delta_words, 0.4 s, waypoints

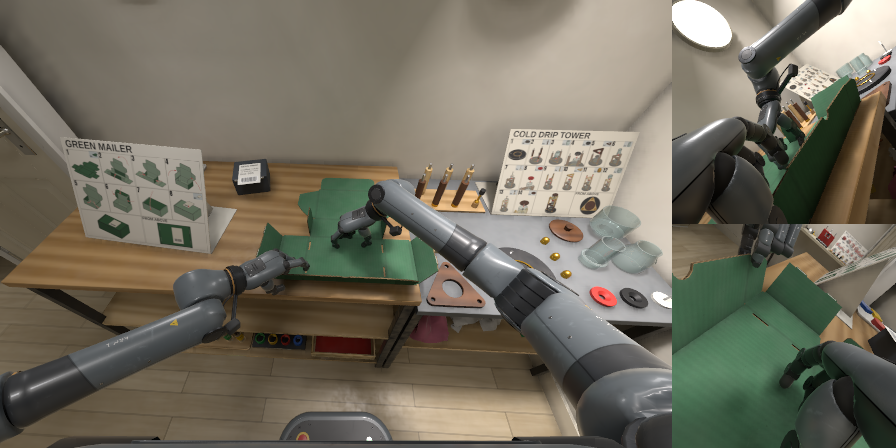R 44 619 467, -2 100 0, -100 -2 5, 42, tips 17 7 119, 27 86 120, 6 44 75, -13 40 66. L -110 573 329, 40 86 31, -69 50 -52, 42, tips 17 -6 118, 27 -86 120, 6 -44 75, -13 -40 67. Base. Head 0 49. Camera 1435, 0 75 66, 100 0 0

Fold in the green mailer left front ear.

R right 2 down 19 near 6 tipnear 1 tipleft 2 open 2t507497501i500500500m500499500r500500500 L right 2 down 2 away 4 tipaway 0t500500500i500500500m500500500r500500500 B500500500
